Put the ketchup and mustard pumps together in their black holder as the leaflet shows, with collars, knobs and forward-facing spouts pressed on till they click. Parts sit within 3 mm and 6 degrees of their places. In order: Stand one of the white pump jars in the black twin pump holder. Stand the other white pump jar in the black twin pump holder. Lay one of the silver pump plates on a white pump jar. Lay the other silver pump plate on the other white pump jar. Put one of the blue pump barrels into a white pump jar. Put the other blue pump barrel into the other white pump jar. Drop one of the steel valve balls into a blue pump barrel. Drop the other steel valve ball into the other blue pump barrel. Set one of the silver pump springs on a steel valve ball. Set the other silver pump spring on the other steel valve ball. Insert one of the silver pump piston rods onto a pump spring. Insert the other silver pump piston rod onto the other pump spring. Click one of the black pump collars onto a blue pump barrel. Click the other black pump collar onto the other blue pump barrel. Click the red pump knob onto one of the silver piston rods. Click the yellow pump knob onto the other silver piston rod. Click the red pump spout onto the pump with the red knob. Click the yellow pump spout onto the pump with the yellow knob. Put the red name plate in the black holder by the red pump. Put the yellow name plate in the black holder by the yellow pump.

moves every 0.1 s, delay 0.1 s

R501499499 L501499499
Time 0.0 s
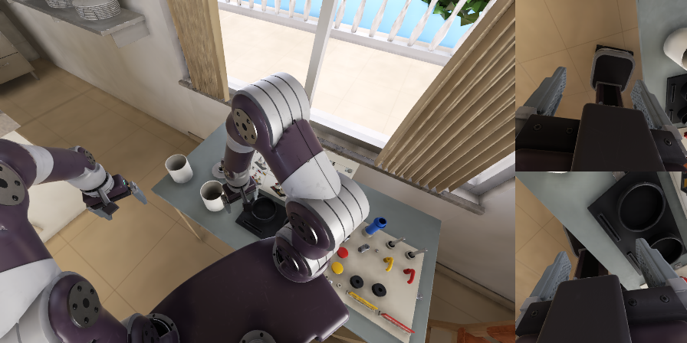C555 R485672331500600500586500551094e505553307 L398654318500600500586500550094e424551272 E470555

B500501498
B501503491
B503505482
B505508472
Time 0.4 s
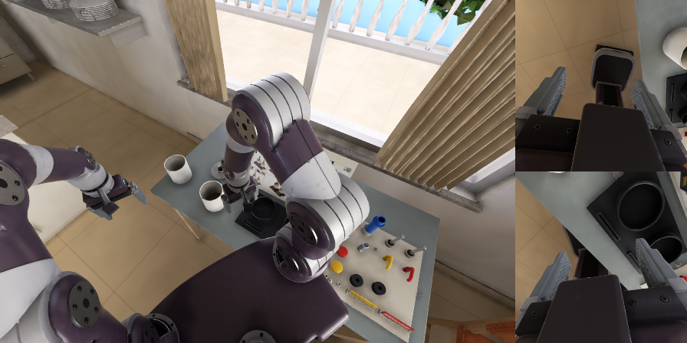C555 R485672331500600500586500551094e504553307 L398654318500600500586500550094e423551271 E470555

B506511463
B507514454
B508516446
B510518439
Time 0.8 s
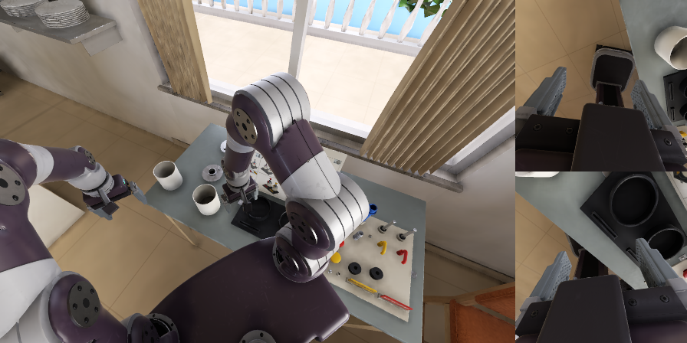C555 R485672331500600500586500551094e505553307 L398654318500600500586500550094e423551271 E470555

B511520433
B512522427
B513523423
B514524419
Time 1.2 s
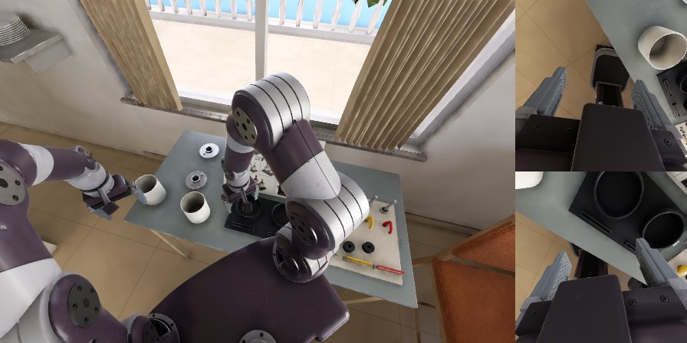C555 R485672331500600500586500551094e504553308 L398654318500600500586500550094e424551270 E470555

B514524416
B515525415
B515525415
B514525415
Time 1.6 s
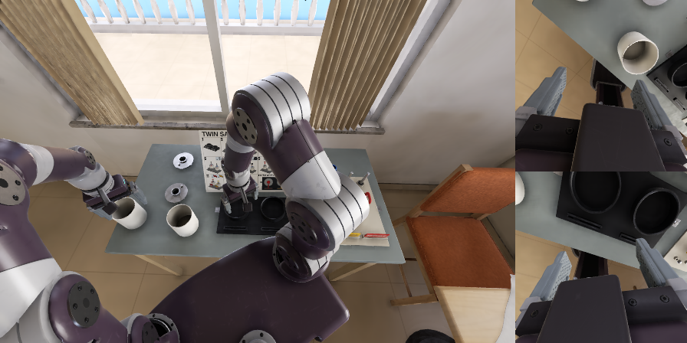C555 R485672331500600500586500551094e505553308 L398654318500600500586500550094e424551272 E470555

B514524417
L501499499 B514523420
B513522424
B511521429
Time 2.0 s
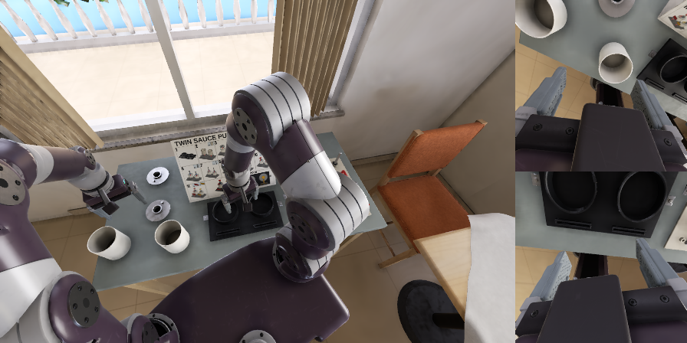C555 R485672331500600500586500551094e505553308 L398654318500600500586500550094e424551272 E470555

B510519435
B510517442
B508515449
B507513457
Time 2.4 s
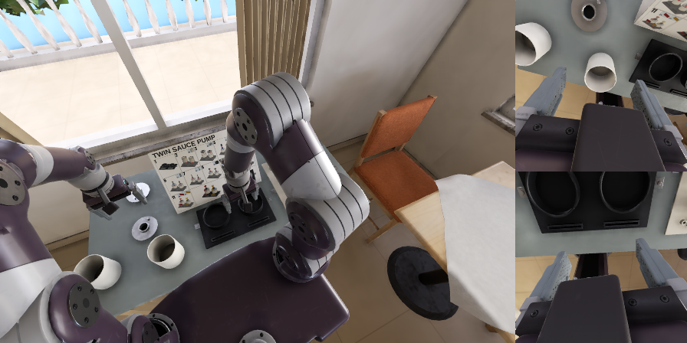C555 R485672331500600500586500551094e505553308 L398654318500600500586500550094e424551272 E470555

B505510466
B504508476
B502505485
hold
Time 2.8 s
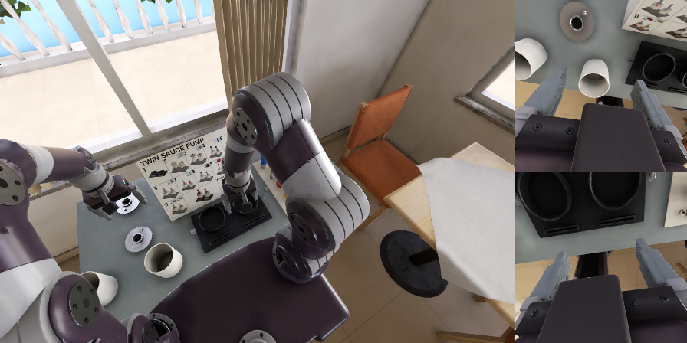C555 R485672331500600500586500551094e505553307 L398654318500600500586500550094e424551271 E470555

hold
B500500500
E510501
E536503
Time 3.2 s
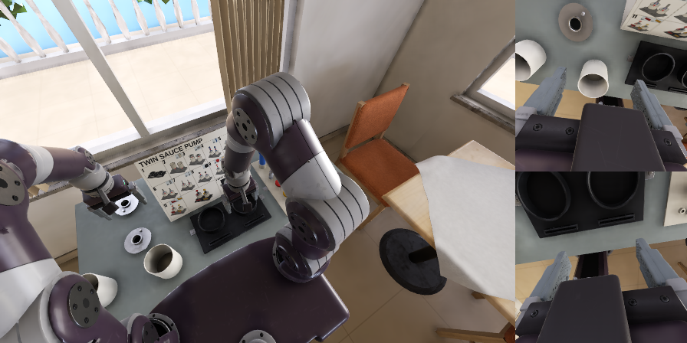C555 R485672331500600500586500551094e505553307 L398654318500600500586500550094e423551272 E470555

E568507
E594509
E602510
E588508
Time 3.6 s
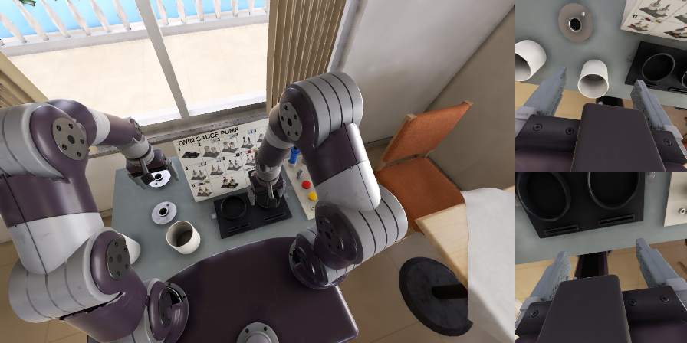C557 R513671331500600500597500526094e525552304 L425654342500600500597500525094e437551291 E485557

E557506
hold
hold
hold
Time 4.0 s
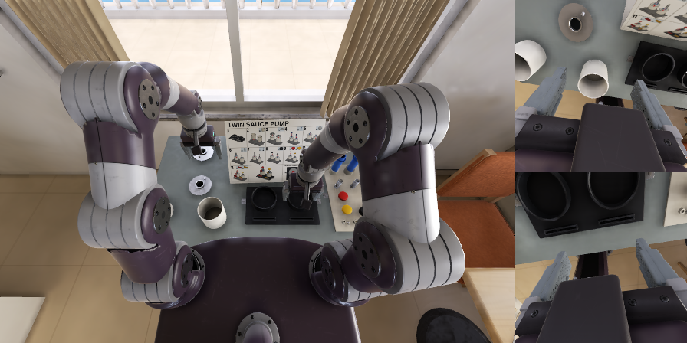C558 R537671326500600500600500501094e542552296 L455653358500600501600500501094e454550305 E500558

hold
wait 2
R515499497 L503508491500500500460
R531499496 L506517482500500500460
R545498494 L510526474500500500460
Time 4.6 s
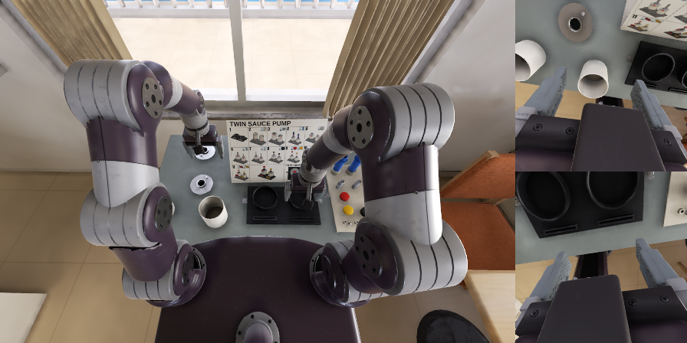C558 R540671325500600500600500501094e544551295 L456654357500600501600500500080e455550305 E500558

R553498493 L512531469500500500483
R557498492 L513534467
R558499492 L512534466
R558499493 L512534466
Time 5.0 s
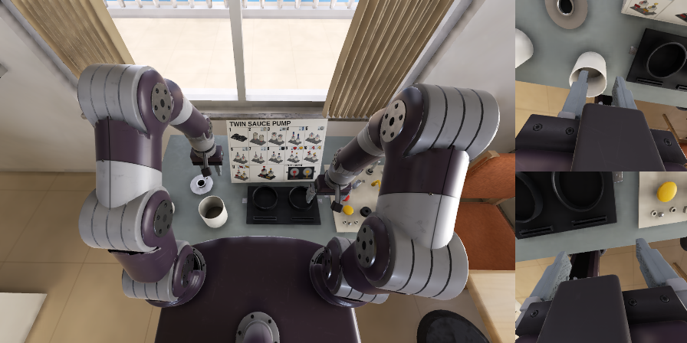C558 R560670323498600500600502501094e555551294 L460667346500600500600500500037e457552306 E500558

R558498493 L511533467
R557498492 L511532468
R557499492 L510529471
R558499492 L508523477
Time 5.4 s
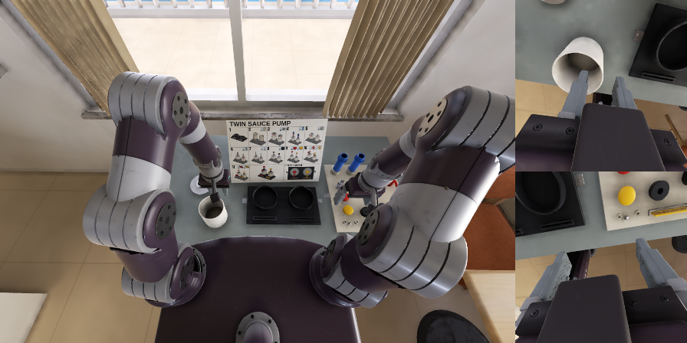C558 R583670321498600501600502501094e567552292 L465682333500600500600500500037e462558310 E500558

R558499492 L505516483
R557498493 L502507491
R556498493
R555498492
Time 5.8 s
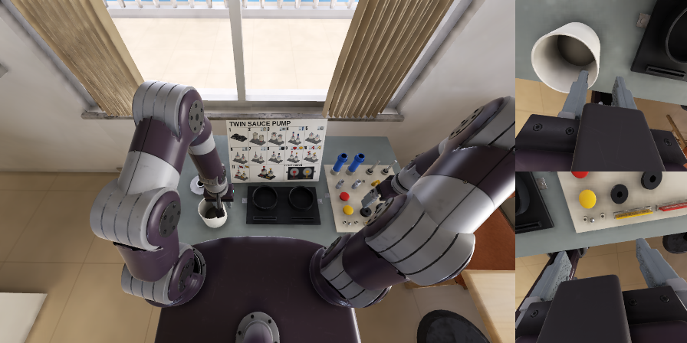C558 R607670319499600501600501501094e579556291 L468689326500600500600500500037e465563313 E500558

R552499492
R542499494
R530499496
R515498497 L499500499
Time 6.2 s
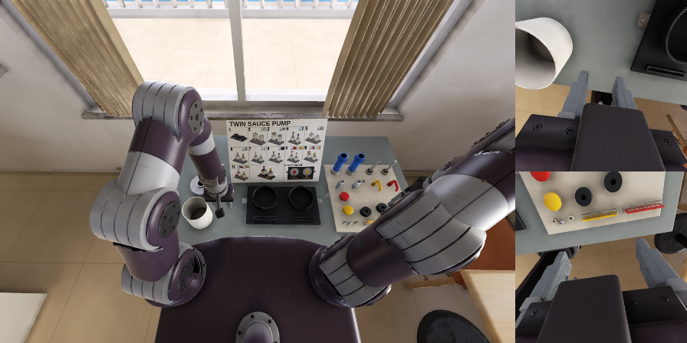C558 R627669317499600500600501501094e590561290 L468689326500600500600500500037e464563313 E500558

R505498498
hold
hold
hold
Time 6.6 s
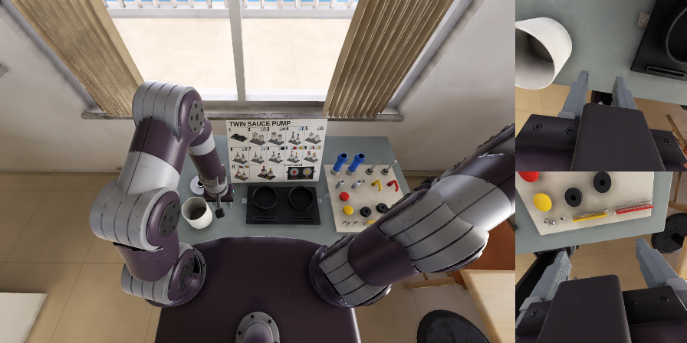C558 R632669317500600500600500501094e592562290 L468689326500600500600500500037e465563313 E500558

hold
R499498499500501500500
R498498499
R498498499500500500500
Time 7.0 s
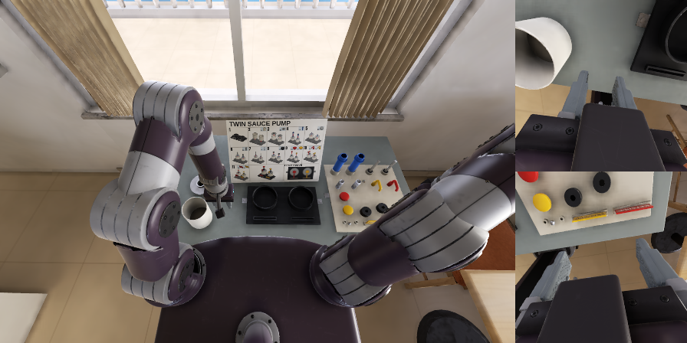C558 R632669317500600500600500501094e592562290 L468689326500600500600500500037e465563313 E500558

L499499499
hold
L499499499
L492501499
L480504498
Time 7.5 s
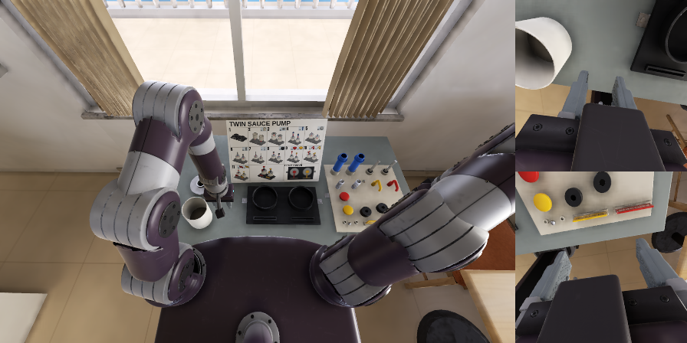C558 R632669317500600500600500500094e592562290 L468689326500600500600500500037e465563313 E500558

Re500501500 L469506498e478505512
L463508498e472506511
Re499500499 L466509498e473509504
Re500499500 L475511498e479512497
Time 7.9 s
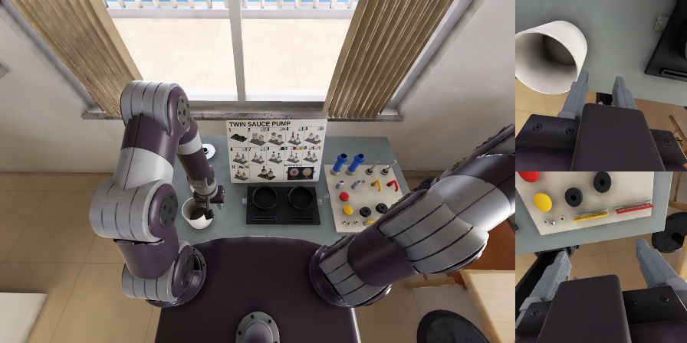C558 R632669317500600500600500500094e592562290 L457692325500600500600500500037e456565317 E500558

L485512499
L493516500
L498518501
L499518500
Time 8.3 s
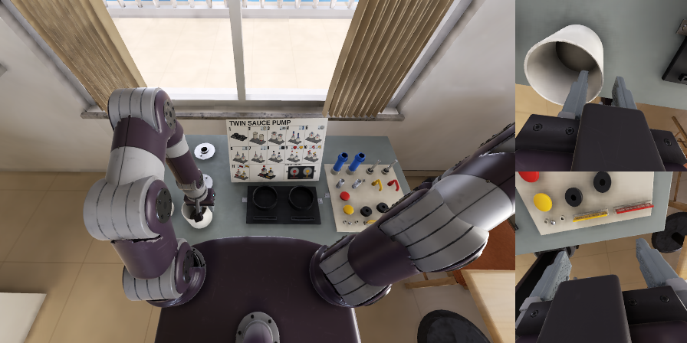C558 R632668317500600500600500500094e592561290 L450697325500600500600500500037e450570318 E500558

L499513499
L499506499
hold
hold
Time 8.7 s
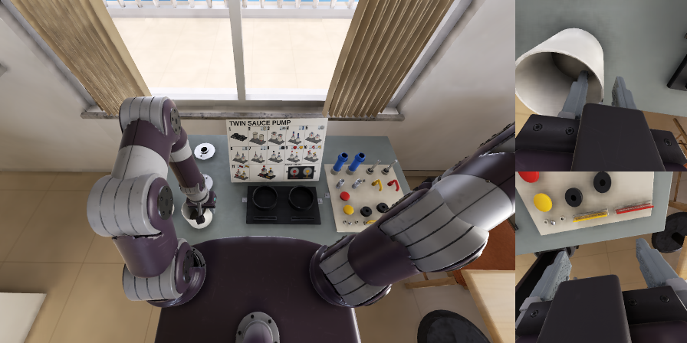C558 R632668317500600500600500500094e592561290 L450702325500600500600500500037e450576320 E500558

L500500498500500500464
hold
hold
L499499499
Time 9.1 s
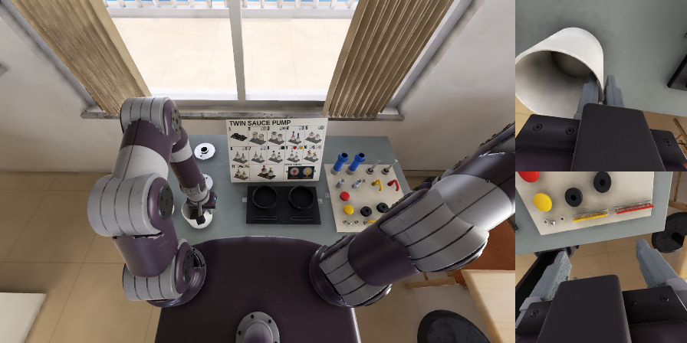C558 R632668317500600500600500500094e592561290 L450703325500600500600500500007e450576320 E500558

hold
hold
L502489500
Re500501500 L507478501e508480494
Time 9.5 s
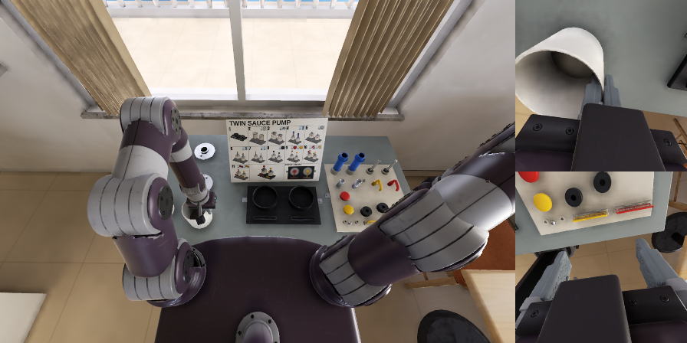C558 R632668317500600500600500500094e592561290 L450703325500600500600500500007e450576320 E500558

Re500501500 L519475503e518476493
L531477505
L542478507
L549478508
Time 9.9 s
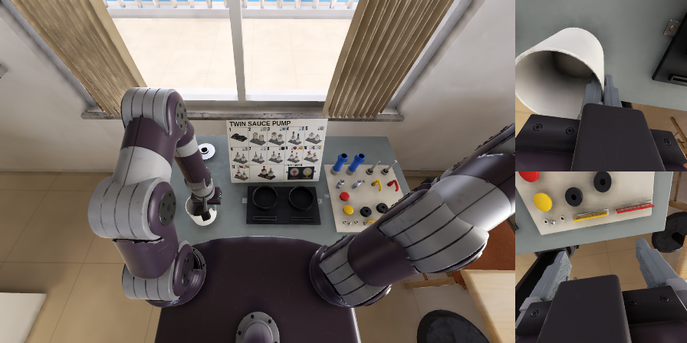C558 R632669317500600500600500500094e592562290 L456696326500600500600500500007e457568318 E500558

L552481509500500500500
L554486509
L555492509
L556496509
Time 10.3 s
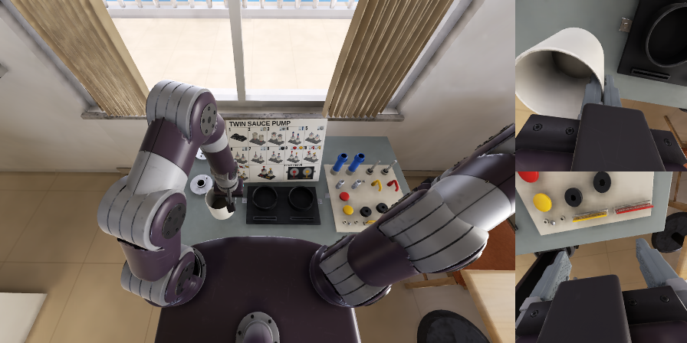C558 R632669317500600500600500500094e592562290 L479687330499600500600501501007e472563312 E500558

L557498509
L557499509
L556500509
L556500509
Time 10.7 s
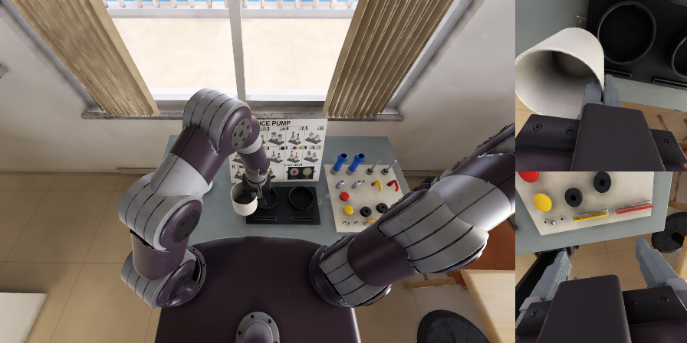C558 R632669317500600500600500500094e592562290 L502686334499600500600501501007e485566309 E500558

L556499510
L556499509
L555500509
L552500508
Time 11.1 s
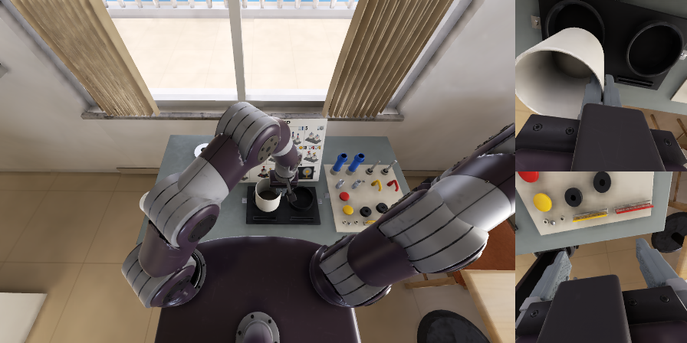C558 R631669317500600500600500500094e592562290 L525686338499600500600501501007e497573308 E500558

L542499507
L529499505
L515499502
hold
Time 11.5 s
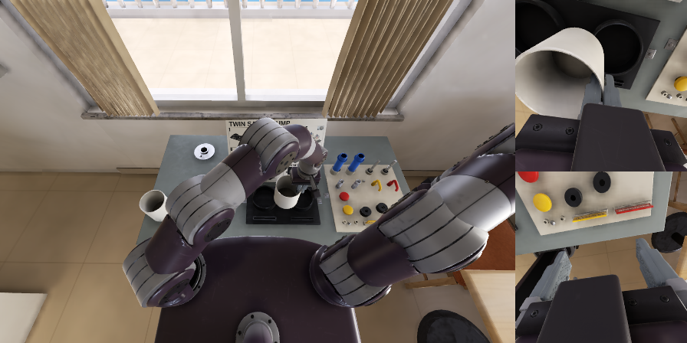C558 R631669317500600500600500500094e591562290 L543686341500600500600500500007e505581308 E500558

hold
hold
L513502503
L528505506500500501500
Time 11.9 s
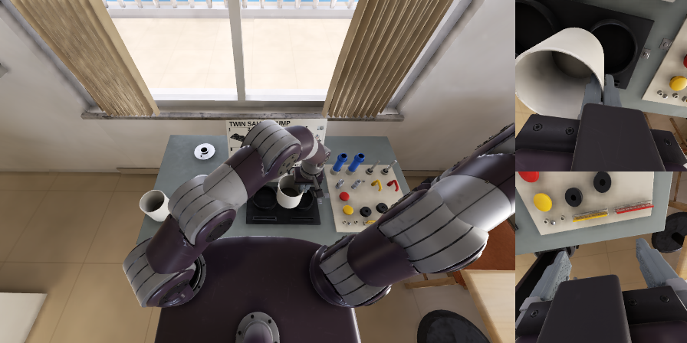C558 R631669317500600500600500500094e591562290 L544686341501600500600499500007e506581308 E500558

L534506507
L532507505
L521509503
L510513501
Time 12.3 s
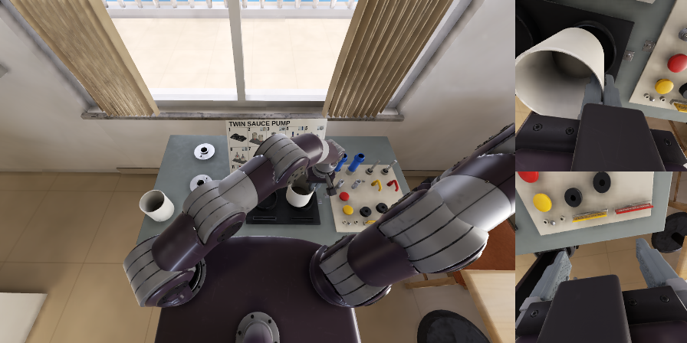C558 R631669317500600500600500500094e591562290 L556689344499600499600501500007e512593308 E500558

L502517500
L499520499
L499518499
L499514499
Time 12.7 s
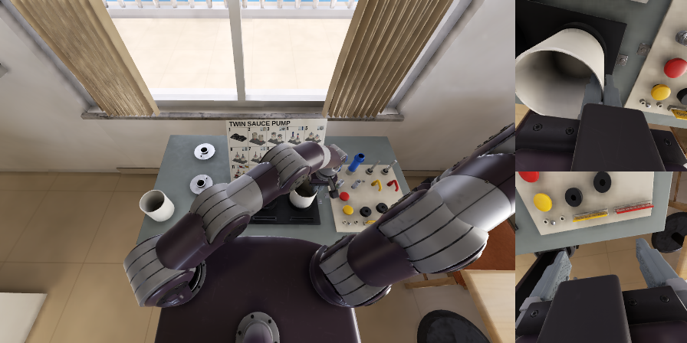C558 R631669317500600500600500500094e591562290 L560696345500600500600500500007e514600309 E500558

L499506499
L498501499
hold
hold
